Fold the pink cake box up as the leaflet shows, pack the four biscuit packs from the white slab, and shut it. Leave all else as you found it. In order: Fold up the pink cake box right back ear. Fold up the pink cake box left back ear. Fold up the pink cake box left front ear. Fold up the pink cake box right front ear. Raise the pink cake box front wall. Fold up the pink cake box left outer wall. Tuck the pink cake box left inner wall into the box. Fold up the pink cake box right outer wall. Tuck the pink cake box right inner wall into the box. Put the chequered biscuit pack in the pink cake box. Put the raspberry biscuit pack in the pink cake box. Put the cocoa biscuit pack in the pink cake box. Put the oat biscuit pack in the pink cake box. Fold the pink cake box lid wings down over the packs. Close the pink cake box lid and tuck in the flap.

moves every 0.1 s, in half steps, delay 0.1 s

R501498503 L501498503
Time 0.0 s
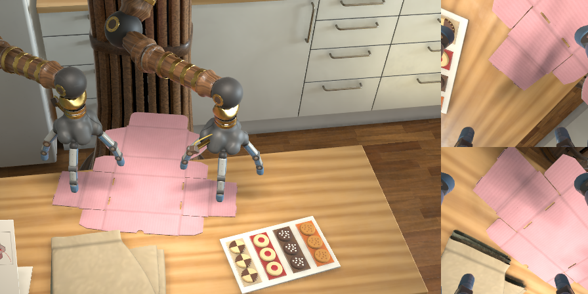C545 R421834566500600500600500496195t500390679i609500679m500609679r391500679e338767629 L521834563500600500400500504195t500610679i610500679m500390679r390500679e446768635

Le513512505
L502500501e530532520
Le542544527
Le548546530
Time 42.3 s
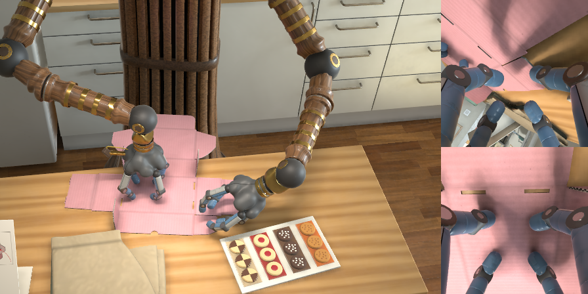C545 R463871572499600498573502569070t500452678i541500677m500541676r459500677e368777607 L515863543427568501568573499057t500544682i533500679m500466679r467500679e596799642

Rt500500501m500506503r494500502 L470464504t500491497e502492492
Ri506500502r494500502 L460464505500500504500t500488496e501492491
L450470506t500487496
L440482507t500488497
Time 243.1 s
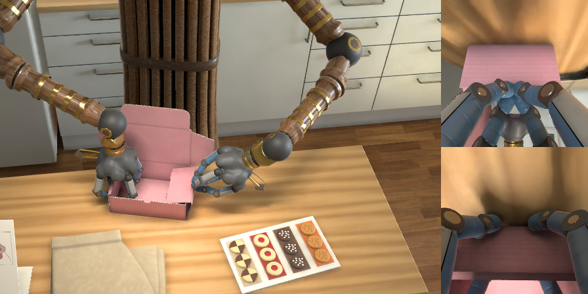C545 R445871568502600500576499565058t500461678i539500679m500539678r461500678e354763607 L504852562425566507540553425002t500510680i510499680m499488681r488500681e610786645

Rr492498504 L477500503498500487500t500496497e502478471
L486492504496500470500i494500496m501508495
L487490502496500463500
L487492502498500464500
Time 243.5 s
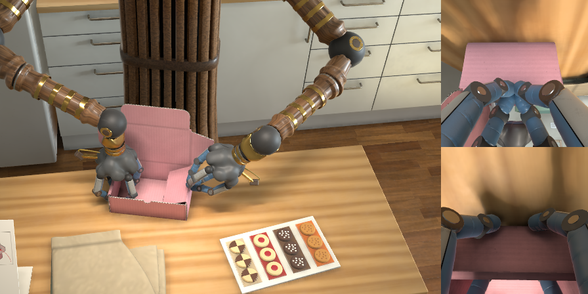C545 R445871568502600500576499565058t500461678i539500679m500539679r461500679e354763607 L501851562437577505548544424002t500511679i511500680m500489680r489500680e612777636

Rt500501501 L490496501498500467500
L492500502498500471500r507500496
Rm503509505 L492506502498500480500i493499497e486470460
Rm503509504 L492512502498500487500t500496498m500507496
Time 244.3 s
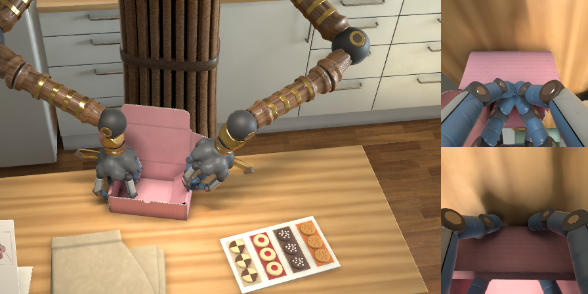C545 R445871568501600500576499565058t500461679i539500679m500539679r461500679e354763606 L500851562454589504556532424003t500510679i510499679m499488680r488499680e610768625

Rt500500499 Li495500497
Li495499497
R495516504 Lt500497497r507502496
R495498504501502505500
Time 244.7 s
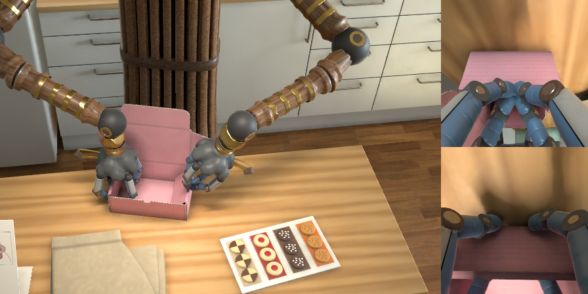C545 R445870568501600500576499565058t500461679i539500679m500539679r461500679e354763606 L500851562454589504556532424003t500510679i511499679m499488680r487499680e610768625

R494472503 Li495499498
R496438502500502504500
R500412500499502502500m498496498r504501498e489448487 Lt500497499
R504406498m497492496r506502497 Lm502507497
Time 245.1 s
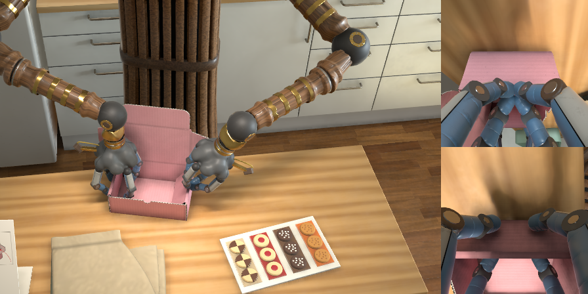C545 R444859568500600499577501564066t500461678i539500679m503547682r455498682e352756605 L500851562454589505556533424003t500511678i511499679m499488680r487499680e610768625

R511414493500500496500t500502501i496500500m497487497r511502498 Li496499498
R529438494501500487500t500504500i494500499r509501498 Lm502507496
R545464494500500477500t500504500r507500499 Lt500498498
R554484494499500469500t500505500i494500500m500494500r506500500 Li496498498r506502497
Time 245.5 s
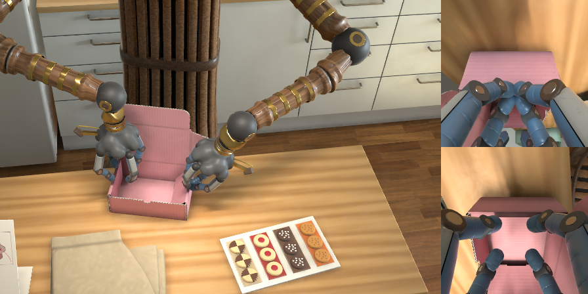C545 R451845567509600499577494564050t500465679i534500679m500535679r466500679e350752605 L500851562454589504556533424003t500511678i511499679m499488680r487499680e610767625

R556496495498500467500t500505500e488538521
R558502496497500466500t500504500r503500500
R560510495496500468500t500505498i493500497m500491497r508500497 Lm502507497
R565528496497500473500t500501500i499500499m500498499r502500499
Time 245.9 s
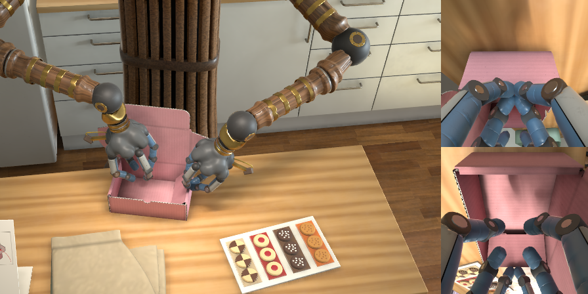C545 R465845565532595497573477565040t500470678i529500679m500529679r471500679e349762610 L500851562454589504556532424003t500511678i511499679m499488680r488499680e610768625

R565544496499500478500m500501500r499500500
R550554497497500485500i503500501m500503501r497500501
R535558499497500489500e526542508 Lr506503497
R528564500498500492500i501500501
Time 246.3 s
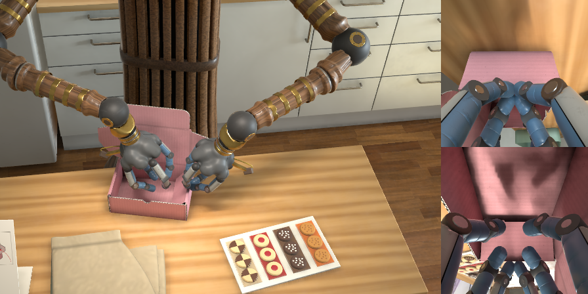C545 R477855564543590497569469565040t500470679i530500678m500529679r471500679e355773611 L500851562454589504556533424003t500511678i511499679m499488680r487499680e610768625

R528566500499502490500 Lm502506497
R531550499497502485500 L495514501500498500500
R529530498497500482500 L495512501499498502500m503506497
R526516499497500485500 L495512501500500504500
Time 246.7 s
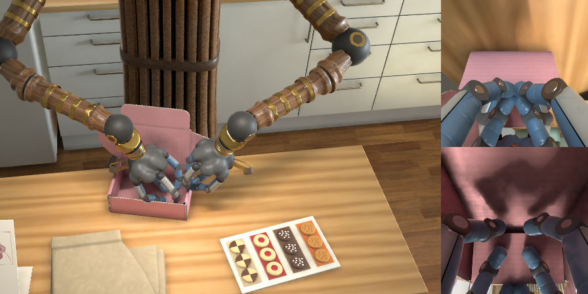C545 R484866564551586496566463565040t500470679i530500679m500529679r471500678e359782615 L500851562453588504556533424003t500511678i511499678m499488680r487499680e610768626

R523508500498502487500 L495512501500500504500
R518504501
R511500501499500497500m500501500
R506500501r499501501
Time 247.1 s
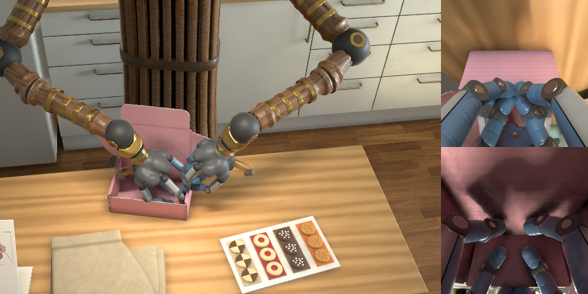C545 R488867563556583495564460565039t500470679i530500679m501528678r472498678e360785617 L500852562452587505555534424003t500511678i511499678m499488680r487499680e610769627

Lr505503497
Rm498503501 L492510502
Rr497503501
Rm497504502r496503501
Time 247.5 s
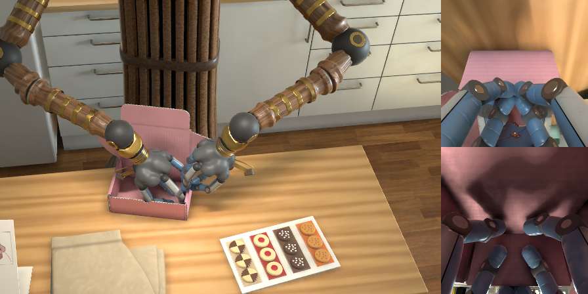C545 R489867563557582495564460565038t500470679i530500679m502528678r472498678e360786617 L500852562452588505555534424003t500511678i511499678m499488680r487500679e610769627

R506502501r496504501
R511502501m496505502
Rr495504502
R512502502m495505502 L492512502
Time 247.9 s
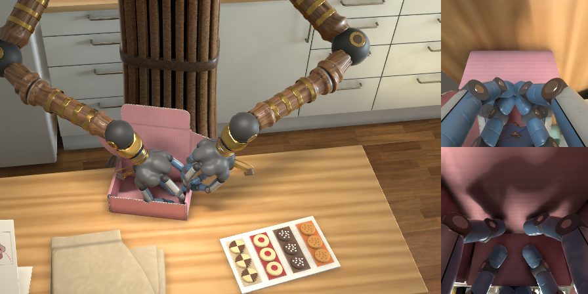C545 R489867563557582495564459565039t500470679i530500679m502528678r473498678e360786617 L500851562452588505555534424003t500511678i511499678m499488679r487500679e610769627

Rr494505502 L492516502m503505497
Rm494506502r493505502 L492520502
L490522501
Rm493506502r492506503 L490526501i497498499
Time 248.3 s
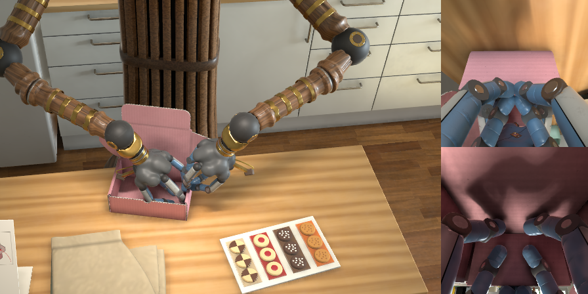C545 R489867563557582495564459565038t500470679i530500679m502528678r473498678e361786617 L500852562452588505555534424004t500511678i511499678m499488679r487499679e610769627

Rm493507502 L489528503t500498499i497498499
Rm492507502r492507503 L489530503i497498499
Rr491507502 L489530503
Rm491508502r491508502 Lr506504497
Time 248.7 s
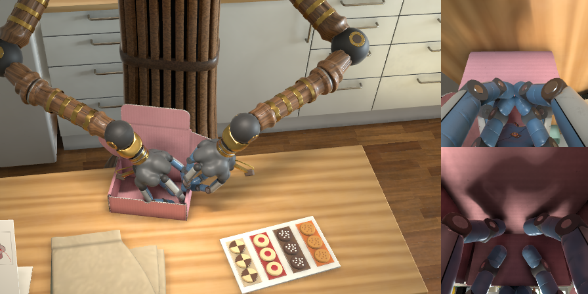C545 R489867563557582495564459565038t500470679i530500679m502528678r472498679e361786617 L500852562451587505555534424004t500510678i510498677m498487680r486499680e610770627

Lt500499499
L489528503
Rm491509503r490509503 L489526503499498502500
R511500501m491509503 L492520502499498509500
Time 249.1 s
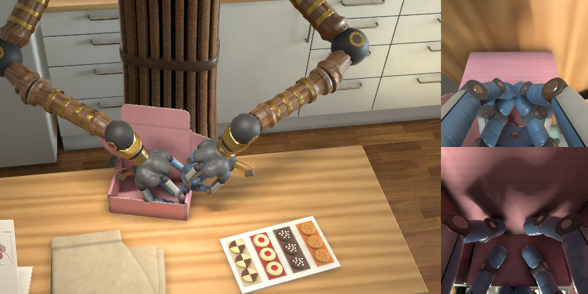C545 R489867563557582495564459565039t500470679i530500679m501528678r472499678e361786617 L500852562451587505555535424004t500511677i510498677m498487680r486499680e610770628

R508498502 L494514503501498519500
Rm491508502 L496510502502498524500
L496508502501500526500e498542540
L495506504501500526500e493544537
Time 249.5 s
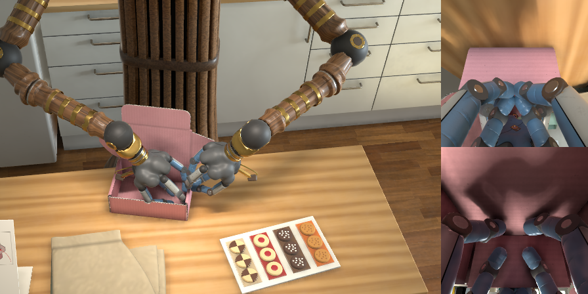C545 R488867563557582495564459565041t500470679i530500679m499531679r468501680e360786617 L501852562438578506548544424004t500511678i511499678m499488679r487500679e612777635

R511500504 L494506503500498523500
R511498504 L491504504500498516500t500493496i490497495m502513493r513502493
R514500503r495505501 Lt500490495i487498493m502516491r516501491
Rm495506501r496505501 Lt500489495i485498493m502517491r517501491
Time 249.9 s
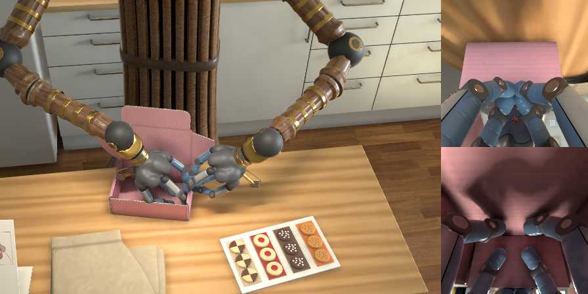C545 R489867563557582495564459565041t500470679i530500679m498531679r468502680e361786617 L502852562430571506544550425003t500512678i510500678m499489679r488501679e611782641

Rr496504501 Lt500488495i484499492m502518490r519501490
Rm495506502 Lt500487494i482499491m502520489r520501489
Rr497504501 Lt500486493i481500490m502521488r521500488
R509500505m496506502 L484504504500500500500t500485492i480500488m502522487r523500486
R506500501 L485500503499500490500t500484491i478500487m502523485r524500485
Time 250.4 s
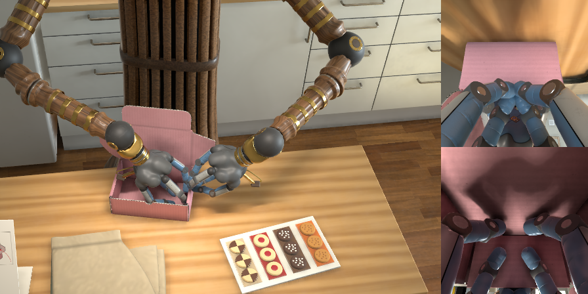C545 R489867563557582495564459565040t500470679i530500679m498530679r468501679e361786617 L502852561430572506545549425001t500511679i509499679m499490680r488500680e611782641

R505500499501498503500r498504501 L486498501499500478500t500486493i481500490m502521488r521500488e499458453
R504500498m496506502 L484498500498500471500t500486492i481500489r521500487e497446441
Rr498503501 L485500503498500471500t500485492i479501488m501523487r523500487e490452441
Rm497504501r498502501 L486506504497500477500t500484491i478501486m501524485r524500485e487468454
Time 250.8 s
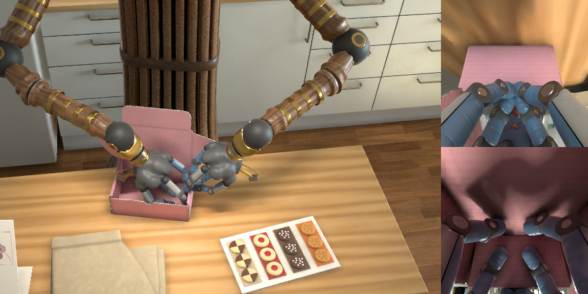C545 R489867562557582495563460566042t500470679i530500679m499532680r469502679e361786617 L501851561446584505553539425000t500510679i509499679m499489680r489500680e612771630

R505500503r498501501 L487512502497500485500i477501486m501525484r525500485
R508500502m497503501 L489514503t500483490i476501485m501526483r526500483
R499500502500500500500m497503501r498501501 L499500502499500502500i477502486r525500484
Rr498501501 L499500502501500503500t500488493i483502490m501520488r519500488
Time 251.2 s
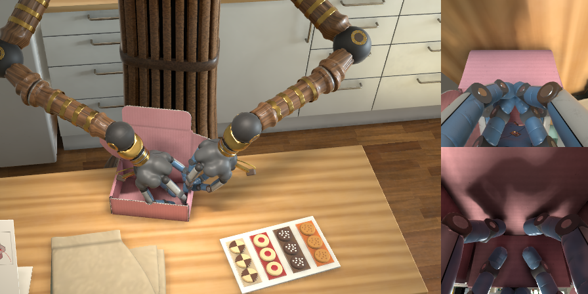C545 R489867562557582495563459566042t500470679i530500679m499532680r469502680e361786617 L501851561451587504555534424000t500509679i509499679m499489681r489500680e611768627

Rm498502501r499500500 Li483501490m501519489r518501489
R499498502r501498499 Lt500488492i482500489m501520487r519501488
Rm499500500 Lt500487492i481500488m500521487r520501487
Rr501498499 Lt500489493i485500490m500518489r517501489
R503496502 L496512502498498499500t500496497i494499496m500508495r508501495
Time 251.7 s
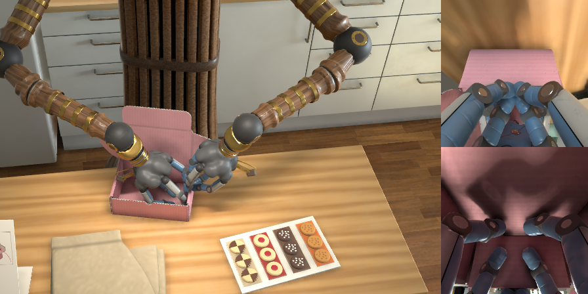C545 R489867562557582495563460566042t500470679i530500679m498532680r469501679e361786617 L501851561451587504555535424001t500510679i509499679m498489680r489500680e611768627

R508494502m500500499 L493522505t500497497i496499497m499506496r506502496
R508496502m499500500 L491526504
L491528504t500494497i493500497m500511494r511502494
R502500501m497504502r498503501 L491530504i493501497
